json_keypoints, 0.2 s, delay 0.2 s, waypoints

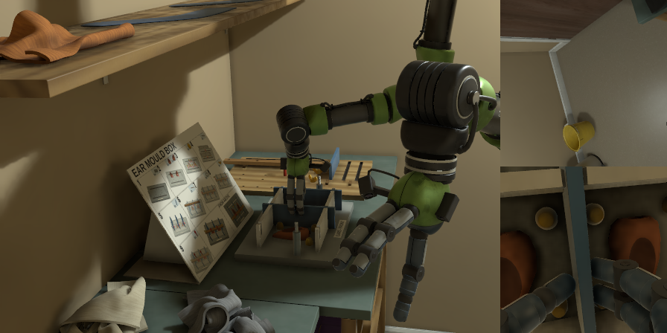R 430 -333 69, 10 15 -98, 56 81 18, 10, tips 0 -15 144, 12 12 146, -12 12 146. L 683 497 324, 66 30 -69, -63 -29 -72, 126, tips 0 75 145, 12 -74 147, -12 -74 147. Base. Camera 1018 1059 690, -30 -90 -31, -94 33 -5
{"right": {"points": [417.8, -350.6, 187.3, 421.3, -344.9, 66.5, 438.0, -320.8, 71.8], "thumb": [0.0, -15.0, 144.3], "index": [11.5, 12.0, 146.3], "middle": [-11.5, 11.9, 146.4]}, "left": {"points": [604.5, 460.9, 407.4, 637.3, 476.1, 271.6, 728.9, 518.6, 377.1], "thumb": [0.0, 75.2, 145.4], "index": [11.5, -74.1, 146.5], "middle": [-11.5, -74.1, 146.5]}, "base": [0.0, 0.0, 0.000]}

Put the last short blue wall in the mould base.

{"right": {"points": [416.8, -351.6, 194.4, 419.8, -346.7, 73.2, 439.8, -318.1, 80.1], "thumb": [0.0, -17.0, 145.4], "index": [11.5, 16.4, 146.4], "middle": [-11.5, 15.9, 146.4]}, "left": {"points": [604.2, 460.5, 407.9, 637.1, 475.4, 272.1, 728.9, 517.8, 377.6]}, "base": [0.3, 0.4, 0.000]}
